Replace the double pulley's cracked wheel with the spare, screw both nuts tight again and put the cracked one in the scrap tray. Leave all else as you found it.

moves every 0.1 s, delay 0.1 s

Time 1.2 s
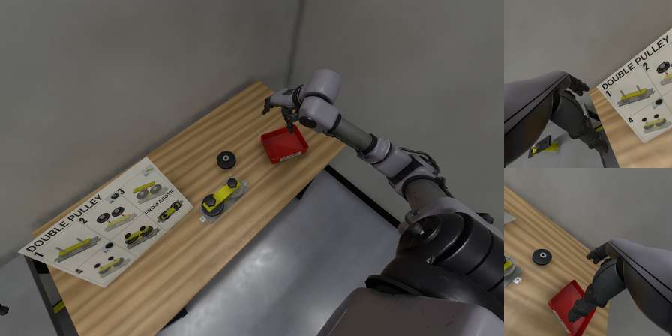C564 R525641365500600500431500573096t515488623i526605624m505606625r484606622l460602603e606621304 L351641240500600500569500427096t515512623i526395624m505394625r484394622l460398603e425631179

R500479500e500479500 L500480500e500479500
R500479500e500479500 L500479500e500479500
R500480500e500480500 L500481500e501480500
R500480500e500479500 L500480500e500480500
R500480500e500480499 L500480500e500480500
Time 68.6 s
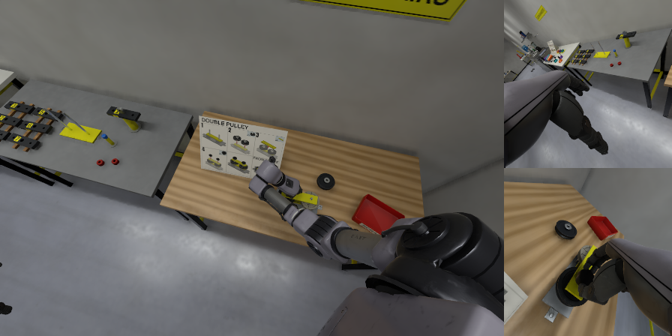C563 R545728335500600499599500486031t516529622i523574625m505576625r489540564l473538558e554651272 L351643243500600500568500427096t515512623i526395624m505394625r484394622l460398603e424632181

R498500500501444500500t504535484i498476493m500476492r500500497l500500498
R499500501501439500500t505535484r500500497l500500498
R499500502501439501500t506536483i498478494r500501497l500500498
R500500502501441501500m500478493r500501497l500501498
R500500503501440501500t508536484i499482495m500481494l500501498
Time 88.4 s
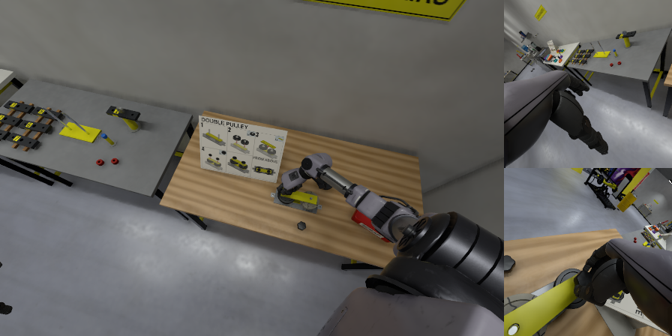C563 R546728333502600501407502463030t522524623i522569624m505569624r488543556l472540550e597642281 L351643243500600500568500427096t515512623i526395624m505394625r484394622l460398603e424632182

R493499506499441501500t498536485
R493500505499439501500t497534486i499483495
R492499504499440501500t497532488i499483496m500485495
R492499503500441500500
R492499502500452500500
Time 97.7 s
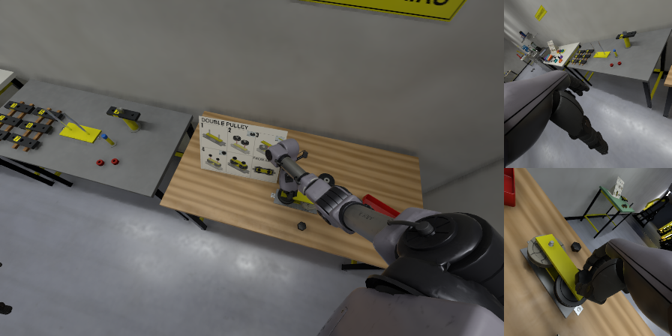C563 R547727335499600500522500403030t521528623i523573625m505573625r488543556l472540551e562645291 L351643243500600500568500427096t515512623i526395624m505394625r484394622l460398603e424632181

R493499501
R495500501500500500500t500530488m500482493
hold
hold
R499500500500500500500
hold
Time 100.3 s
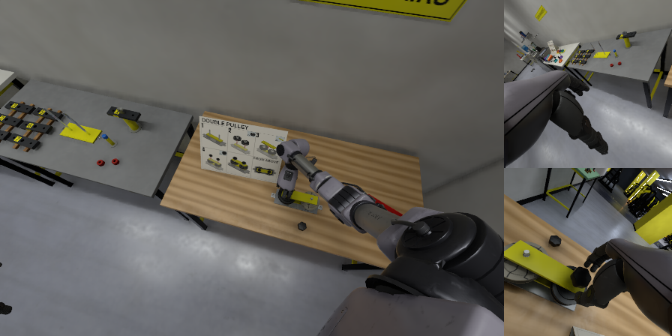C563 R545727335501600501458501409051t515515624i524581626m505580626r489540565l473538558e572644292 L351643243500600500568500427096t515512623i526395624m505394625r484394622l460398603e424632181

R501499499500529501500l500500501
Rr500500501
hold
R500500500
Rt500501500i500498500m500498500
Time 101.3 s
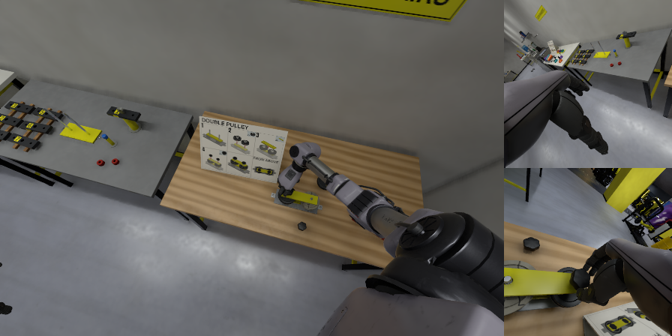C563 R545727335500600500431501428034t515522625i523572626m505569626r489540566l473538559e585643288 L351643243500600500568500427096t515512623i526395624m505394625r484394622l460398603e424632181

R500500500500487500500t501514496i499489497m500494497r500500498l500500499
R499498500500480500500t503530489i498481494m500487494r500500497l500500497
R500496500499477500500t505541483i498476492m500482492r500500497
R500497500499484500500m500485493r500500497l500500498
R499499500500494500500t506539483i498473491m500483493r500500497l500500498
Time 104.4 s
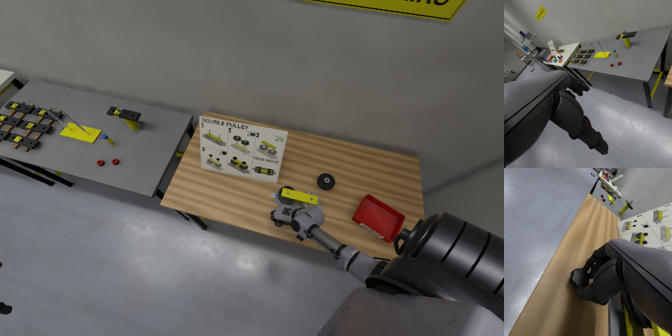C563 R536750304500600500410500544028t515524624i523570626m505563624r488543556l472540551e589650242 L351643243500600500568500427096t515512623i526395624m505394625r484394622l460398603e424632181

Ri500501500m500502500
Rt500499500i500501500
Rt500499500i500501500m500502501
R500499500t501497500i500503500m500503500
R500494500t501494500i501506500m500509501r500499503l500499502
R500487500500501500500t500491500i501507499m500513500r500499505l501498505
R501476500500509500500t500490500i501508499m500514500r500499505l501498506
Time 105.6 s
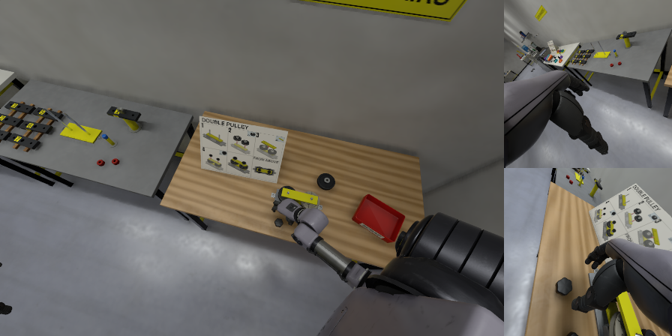C563 R538731306500600499436500577076t515501625i525592625m505591625r489540565l473538559e593646229 L351643243500600500568500427096t515512623i526395624m505394625r484394622l460398603e424632181

R526488533501542500500t500496500
R532494540501543500500
R532498541501541499500t500501500
R529500537501536499500
R522502528500528499500
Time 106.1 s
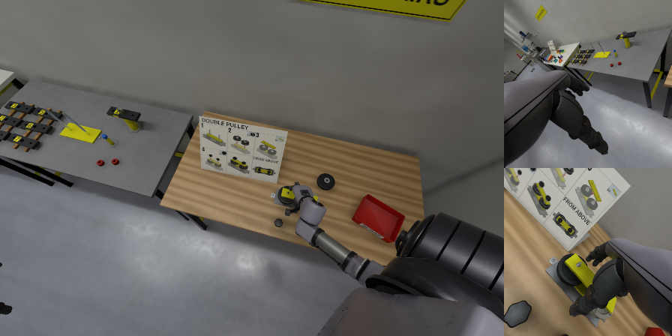C563 R553727324499600500505500600088t515495625i525598625m505598625r489540566l473538559e594647235 L351643243500600500568500427096t515512623i526395624m505394625r484394622l460398603e424632181

R516504519500518499500
R508505510500510499500
hold
hold
hold
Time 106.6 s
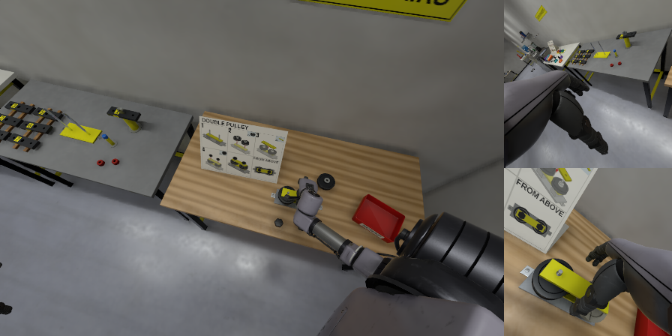C563 R558728331500600500528500596088t515495625i525598625m505598625r489540566l473538559e593649244 L351643243500600500568500427096t515512623i526395624m505394625r484394622l460398603e424632181

R501501500m500499500
R503505498t500503500i500496500m500496500
R504510495t500507500i499493500m500492500
R503514495500499500500t500510500i499490500m500490500
R502516497t500510500i499490500m500489500
R501514500t500510500i499490500m500489500
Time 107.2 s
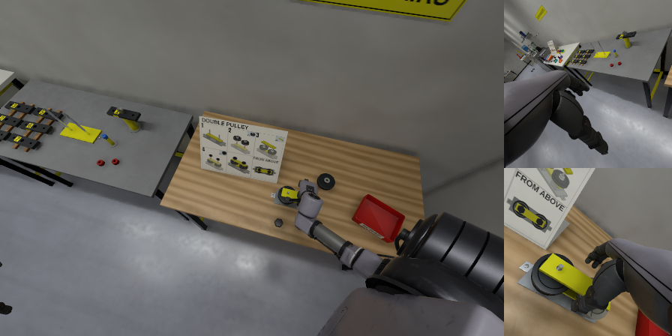C563 R560732329500600500528500596073t515502625i525591625m505590625r489540566l473538559e592649243 L351643243500600500568500427096t515512623i526395624m505394625r484394622l460398603e424632181

R500511500t500511500i499490500m500489500
Rt500510500i499489500m500490500
R500502500t500510500i499489500m500490500
Rt500509500i499490500m500501500
Rt500499500i500499500m500499500
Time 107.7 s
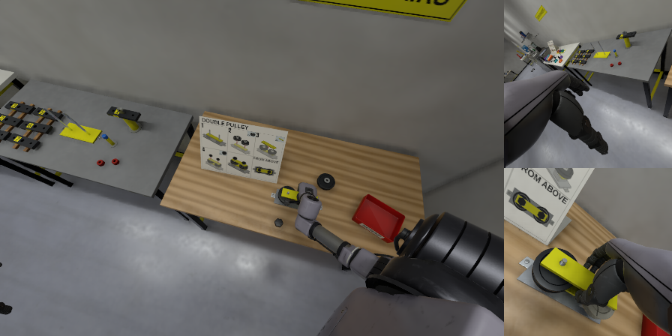C563 R560736330500600500527500596042t515518625i523575626m505575625r489540566l473538559e590650244 L351643243500600500568500427096t515512623i526395624m505394625r484394622l460398603e424632181

Rt500510497i500494498m500494498r500500499l500500499
Rt502527492i499485496m500485496r500500497l500500498
Rt504540484i498477493m500479492l500500497
R500499499m500479492r500500497
R501494499t505541483i498475492m500476491r500500497l500500498
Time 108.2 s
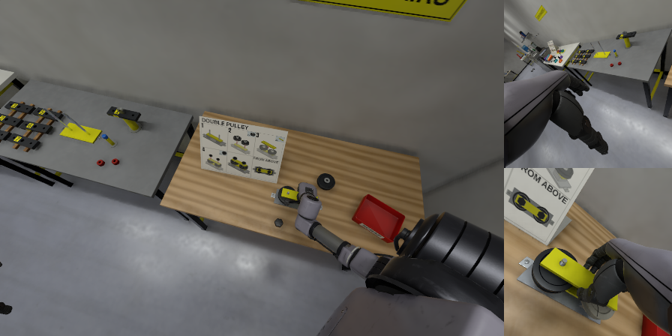C563 R560736330500600500527500596036t515522624i523573625m505573625r489540563l473538557e590650244 L351643243500600500568500427096t515512623i526395624m505394625r484394622l460398603e424632181

R501487499l500500498
R500477498t505540483i498474492r500500497l500500498
R498472496
R495477487500498500500r500501497l500501498
R491483478500497500500i498476493m500478491l500501498
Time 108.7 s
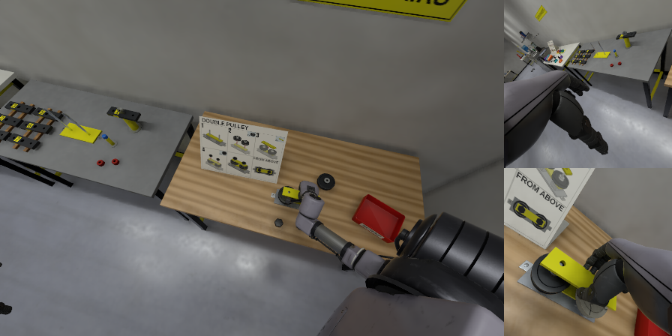C563 R560729328500600500527500596035t515522624i523572625m505573625r489540559l473538554e594648242 L351643243500600500568500427096t515512623i526395624m505394625r484394622l460398603e424632181

R487491466500496500500t505540484r500501498l500501498
R485498459500495500500t505539485i498478494m500479492r500501499
R483506454500494500500
R483515454500493500500t505537486i498479494m500480493r500501499l500501499
R486527464500495501500t505536487m500481493
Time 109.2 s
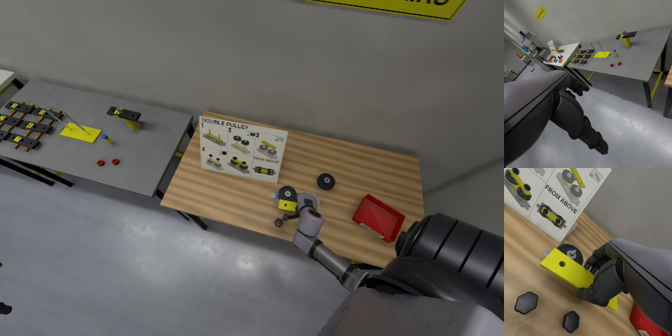C563 R553726311501600500519500598036t515522624i523572625m505572625r488542556l473539552e590645225 L351643243500600500568500427096t515512623i526395624m505394625r484394622l460398603e424632181

R491536476500497501500t504535487i498480494
R496537488t504534488
R498533495m500482493
R500524500
R500517501i498481495
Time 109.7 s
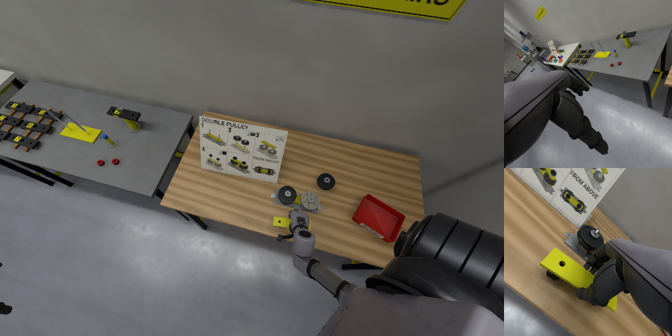C563 R548743299500600500514500599036t515522624i523572625m505572625r488543556l472540551e584646223 L351643243500600500568500427096t515512623i526395624m505394625r484394622l460398603e424632181

R501508500500499500500
hold
hold
Rt504535487i498480494m500481493
R501500500t503527492i499484496m500486495
Rt501510498i500495499m500495499
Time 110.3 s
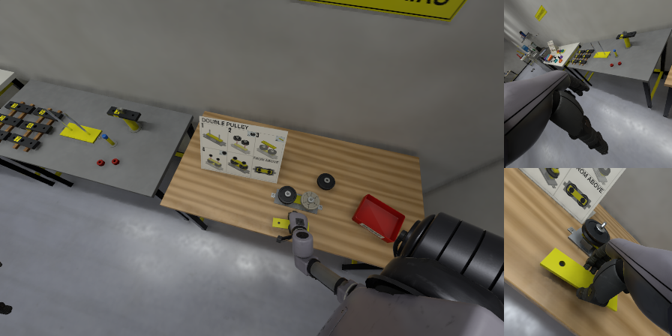C563 R549748299500600500513500599036t516521624i523572625m505572625r488543556l472540551e583648225 L351643243500600500568500427096t515512623i526395624m505394625r484394622l460398603e424632181

R500500500t500499500i500501500m500501500
hold
Ri500501500m500501500
Rt500500499i500501500m500501500
Rt500498500i500503500m500503500
Rt500493500i501506500m500506500r500499503l500499502
R500499500t500491500i501508500m500509500r500499505l501498505
R500493500t500491500i501509500m500510500r500499505l501498505
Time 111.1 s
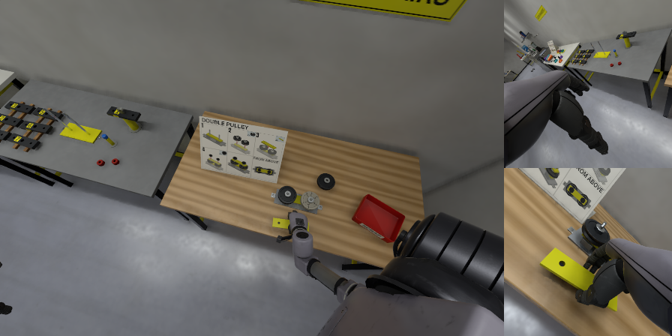C563 R549748299500600500513500599046t515516624i523577626m505577626r488542556l472540551e583648225 L351643243500600500568500427096t515512623i526395624m505394625r484394622l460398603e424632181

R500485500t500492500i501510500m500510500r500499506l500499505
R501473501t500491500i501510500m500510500r500499505l500500504
R503463503500501500500t500490500i501510500m500510500r500499504
R510458511500502500500t500489500i501510500m500511500
R517459520500503500500t500489500i501509500m500511500
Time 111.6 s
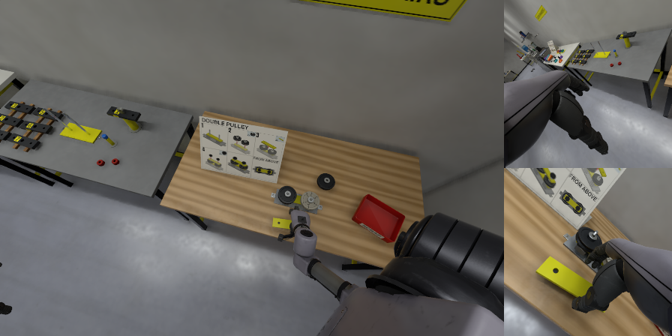C563 R549737299500600500514500599077t515502624i525594626m505594626r489540565l473538559e586645220 L351643243500600500568500427096t515512623i526395624m505394625r484394622l460398603e424632181

R528470531500504500500t500490499i501507499m500509500
R536482539500506500500i501505499
R539493542500506499500
R536500541500506499500
R528511531500505499500
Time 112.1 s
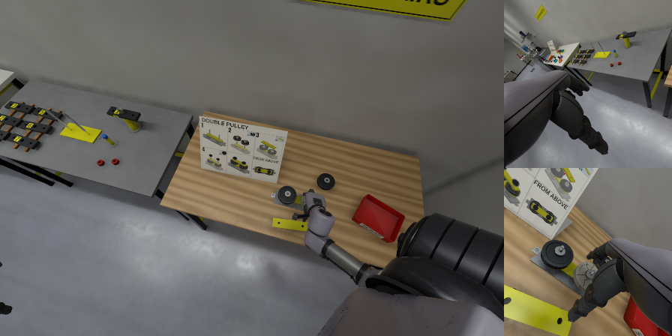C563 R564724316500600500522500598096t515488623i526605625m505606626r489540566l473538559e602642230 L351643243500600500568500427096t515512623i526395624m505394625r484394622l460398603e424632181

R520521522501504500500
R509532510
R503537503
R500533500
R500523500
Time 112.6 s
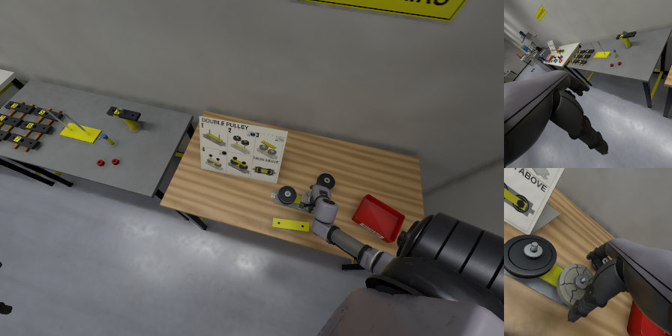C563 R573736326500600500527500596096t515488623i526604625m505606626r489540566l473538559e602645242 L351643243500600500568500427096t515512623i526395624m505394625r484394622l460398603e424632181

R500511500
hold
R500500500
hold
Rt500501501i500498501m500498500
Rt500505501i499494500m500495499
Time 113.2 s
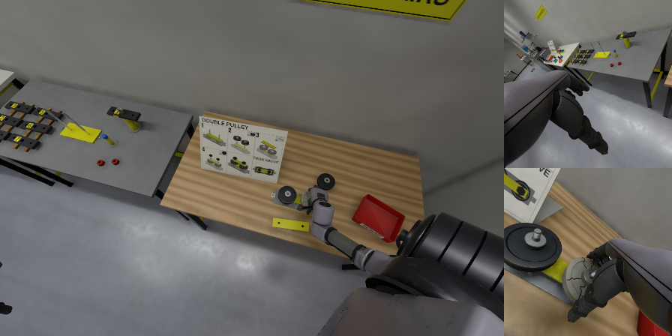C563 R573742326500600500527500596096t515488623i526604625m505606626r489540566l473538559e598647244 L351643243500600500568500427096t515512623i526395624m505394625r484394622l460398603e424632181

Rt500508501i499491500m500492499
Rt500510501i499491500m500490500
Rt500510500i500502500m500494500
Rt500500501i500499500m500499500
Rt500515503i499487501m500491500r500500499l500500499
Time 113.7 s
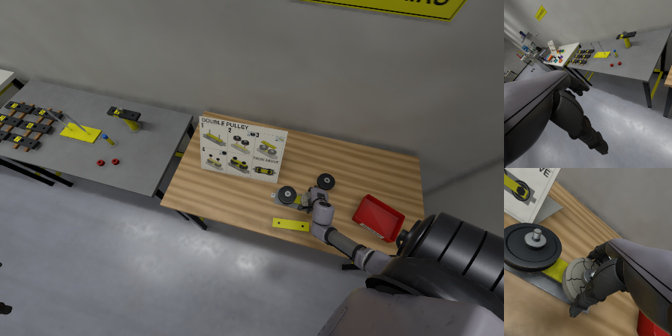C563 R573742325500600500527500596087t515496625i525599625m505598625r489540566l473538559e598647244 L351643243500600500568500427096t515512623i526395624m505394625r484394622l460398603e424632181

Rt500531502i498478501m500480499r500500497l500500497
R500499499t502547498i498474500m500475497
R500491499t502547498r500500497l500500498
R501481499t503546497i498474500m500475497r500500497l500500498
R501468499i498474500l500500498
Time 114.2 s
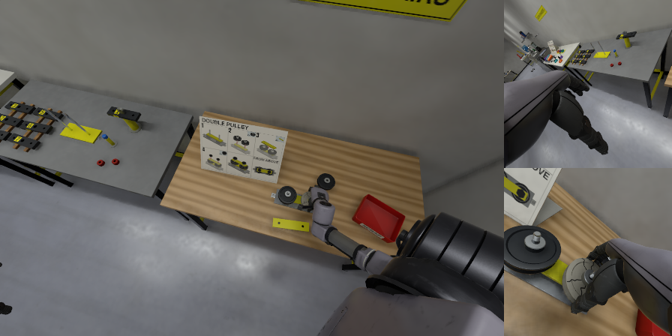C563 R573740326500600500527500596082t514499626i525595625m505596625r489540562l473538556e599646243 L351643243500600500568500427096t515512623i526395624m505394625r484394622l460398603e424632181

R502461499m500474497r500500497l500500498
R505463498499502499500
R511471496499505499500r500501497l500501498
R523484494500511500500
R536493493500517500500
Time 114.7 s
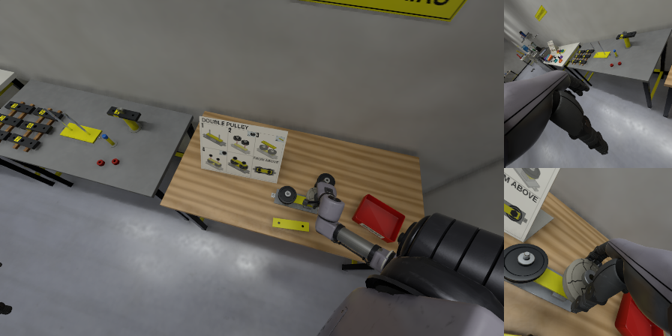C563 R576723324500600500532500595081t514499626i525595625m505596625r488541558l473538553e609640240 L351643243500600500568500427096t515512623i526395624m505394625r484394622l460398603e424632181

R549498490500524500500r500501499l500501499
R556499488500527500500
R560500486500529500500
R560500486500529499500
R562500486500530499500
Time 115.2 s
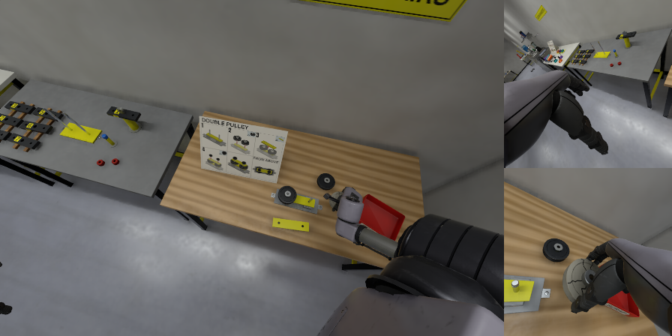C563 R604722318499600500571500570081t514499626i525595625m505596625r488542556l472540552e622630242 L351643243500600500568500427096t515512623i526395624m505394625r484394622l460398603e424632181

R562500486500530500500
R561499487500530500500
R561499487499530499500t504544497i498474500r500501499l500501499
R560499487499528499500
R557500487499527499500
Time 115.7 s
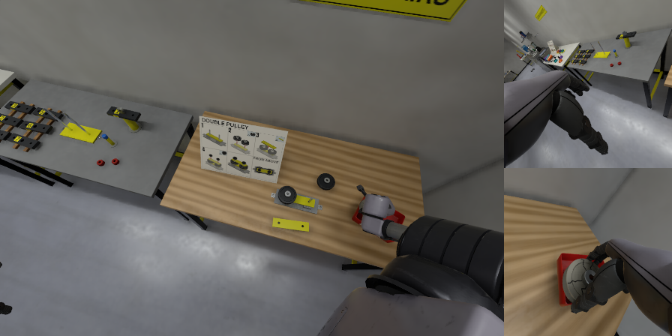C563 R636722310500600500597500523081t514499626i525595625m505596625r488543556l472540551e634617251 L351643243500600500568500427096t515512623i526395624m505394625r484394622l460398603e424632181

R547503490500524500500
R534507493500520500500
R518516496499515500500
R507523499499511499500
R500524500
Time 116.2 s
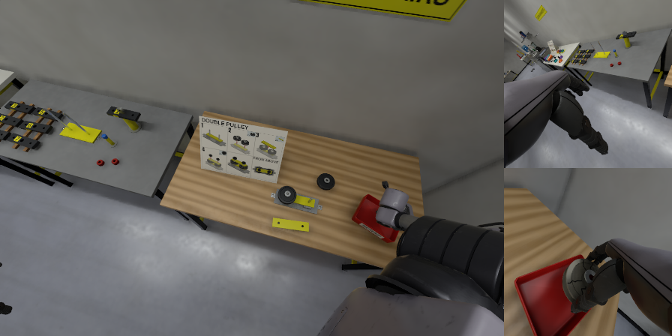C563 R655727306499600500599501486081t514499626i525595625m505596625r488543555l472540551e636614257 L351643243500600500568500427096t515512623i526395624m505394625r484394622l460398603e424632181

R499520500
R500512500500500500500
hold
R500499500
hold
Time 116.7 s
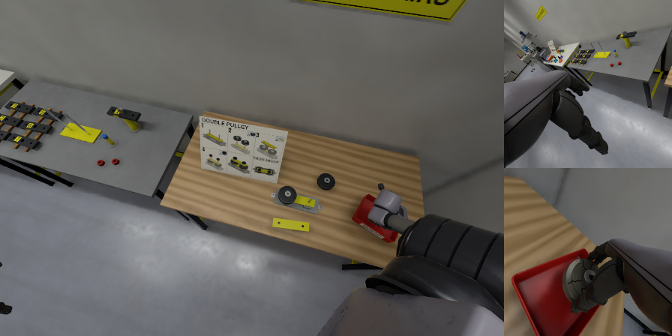C563 R655734306500600500599500484081t514499626i525595625m505596625r488543555l472540551e629624256 L351643243500600500568500427096t515512623i526395624m505394625r484394622l460398603e424632181

Rt505543497
hold
R500505501
R500516501
R499526500
R499530500
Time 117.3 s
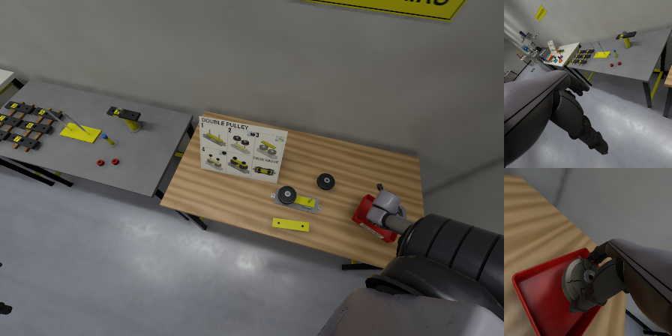C563 R655737306500600500599500484081t516498626i525594625m505595625r488543555l472540551e626627257 L351643243500600500568500427096t515512623i526395624m505394625r484394622l460398603e424632181

R499528500t502544497
R499523501
R500514500
R501506500500501499500
hold
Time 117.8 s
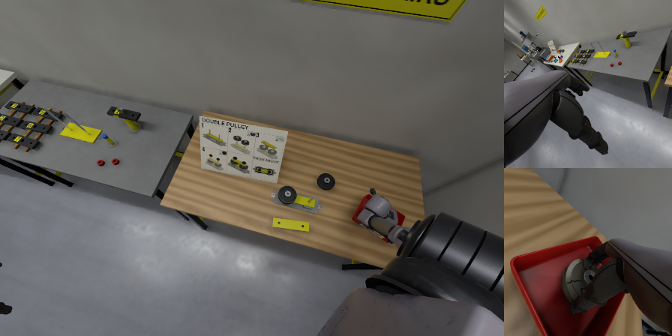C563 R654750307500600500599500484081t516498626i525594626m505595625r488543555l472540551e612639261 L351643243500600500568500427096t515512623i526395624m505394625r484394622l460398603e424632181

hold
R500500500
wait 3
R500500500
Rt502544497i498475499
hold
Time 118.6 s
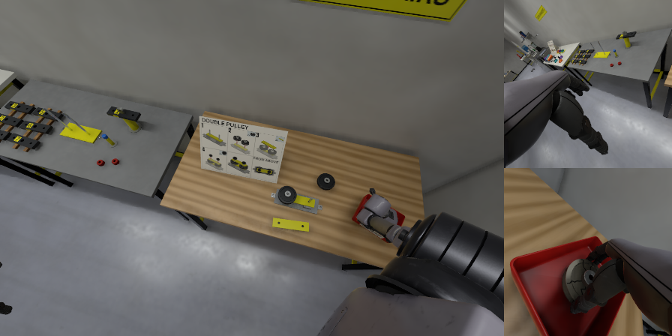C563 R654750307500600500599500483081t515498625i525594626m505595625r488543555l472540551e611639262 L351643243500600500568500427096t515512623i526395624m505394625r484394622l460398603e424632181

hold
Rt503542499i499477500m499477498
R500501500t501520502i499489501m500489500
R499501499500499500500t501500500i500501500m500500501
R499501499m500501500
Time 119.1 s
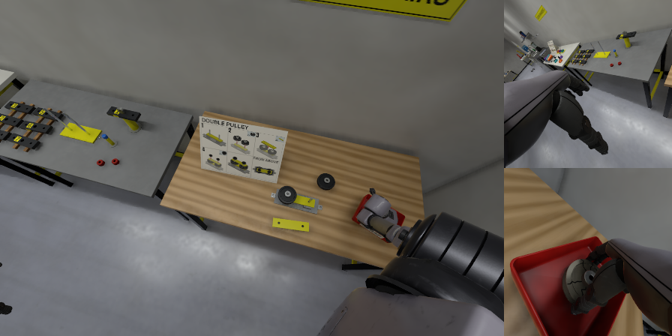C563 R654750307500600500599499483083t514497625i525594626m505595626r488543555l472540551e611639262 L351643243500600500568500427096t515512623i526395624m505394625r484394622l460398603e424632181

Rt501500500
Ri500501500m500500499
Rt499500500m500501500
Rt499496499i501505500m500506500r500499501l500500501
R500499500t500494498i501509499m500511500r500499505l500499504
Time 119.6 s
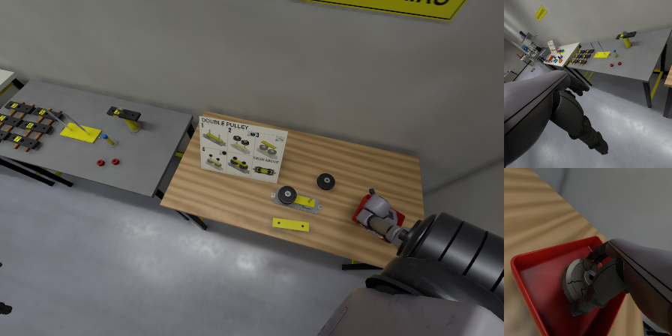C563 R654750307500600500599500484088t514495625i525597625m505598625r488543555l472540551e611639261 L351643243500600500568500427096t515512623i526395624m505394625r484394622l460398603e424632181

R500493500500501500500t501494498m500508500r500497506l501497505
R501485500t501496499m500503500r500498507l501498506
R501474501r500499505
R499467502500499500500r500500504l500500503
R493471506500496501500
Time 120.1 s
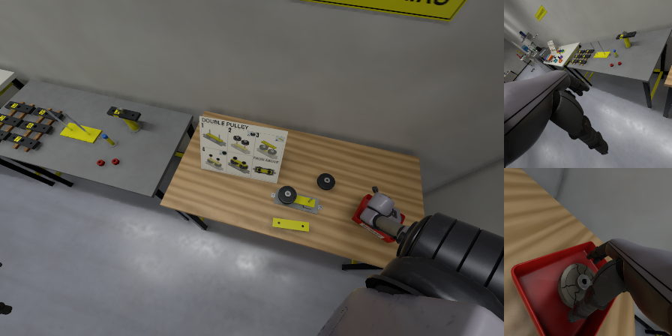C563 R654742307501600500599499483096t515488623i526606624m505607626r489540564l473538558e618634258 L351643243500600500568500427096t515512623i526395624m505394625r484394622l460398603e424632181

R484479513500492501500
R473489523500487501500
R464497531500483500500
R457500537500479500500
R453500541500477500500
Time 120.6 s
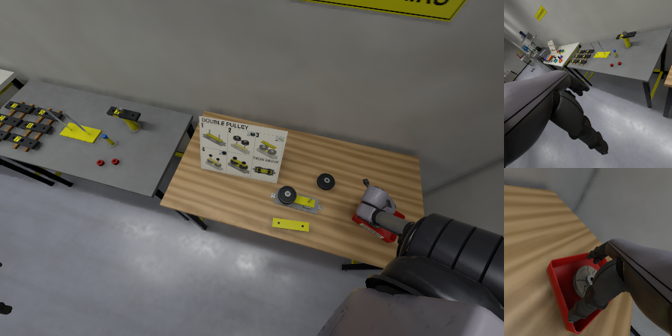C563 R642735318500600500600500505096t515488623i526606624m505607626r489540566l473538559e625629258 L351643243500600500568500427096t515512623i526395624m505394625r484394622l460398603e424632181

R454500540500477500500
R452501541501476501500
R453501541501477501500
R454500541500477500500
R456500539500478500500
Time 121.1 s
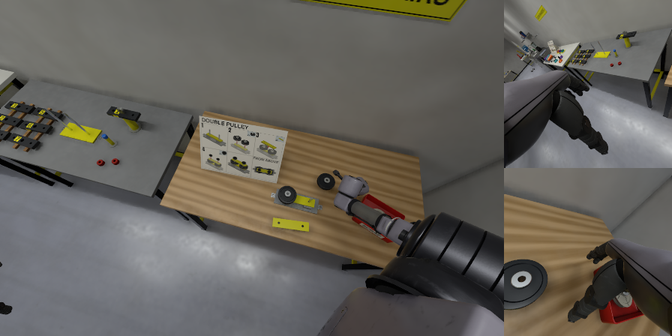C563 R617735339500600500589500546096t515488623i526606624m505607626r489540566l473538559e613638263 L351643243500600500568500427096t515512623i526395624m505394625r484394622l460398603e424632181

R461501534501480500500
R469504527501484500500
R478508518500489500500
R488513509
R495515504500498501500
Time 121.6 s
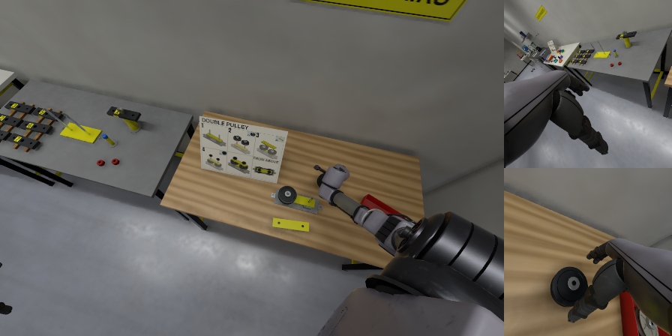C563 R601737354501600499572500569096t515488623i526606624m505607626r489540566l473538559e600644270 L351643243500600500568500427096t515512623i526395624m505394625r484394622l460398603e424632181

R499511500
R501504500501500500500
hold
hold
hold
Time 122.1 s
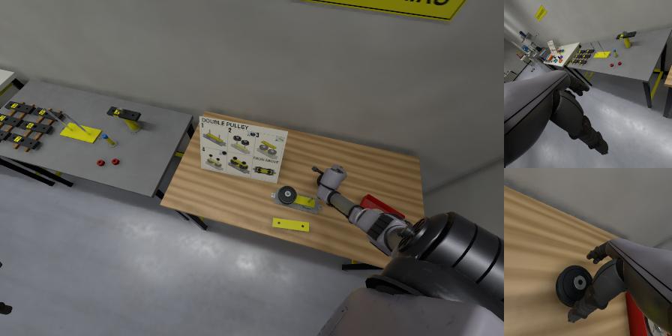C563 R600741354500600500572500570096t515488623i526606624m505607626r489540566l473538559e596646271 L351643243500600500568500427096t515512623i526395624m505394625r484394622l460398603e424632181

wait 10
R500507500
R500515500
R499521500
R499522501
R500518501
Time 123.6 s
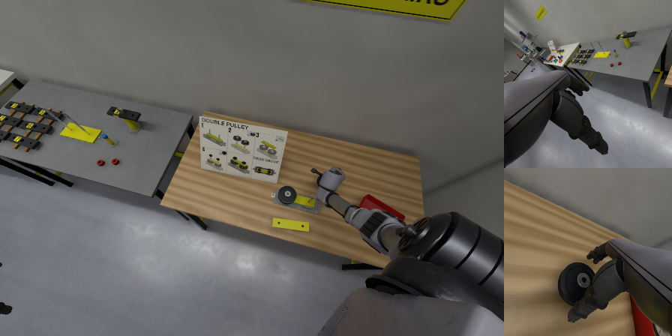C563 R600746354500600500572500570096t515488623i526606624m505607626r489540566l473538559e590647274 L351643243500600500568500427096t515512623i526395624m505394625r484394622l460398603e424632181

R500512499
R500506499
hold
hold
hold
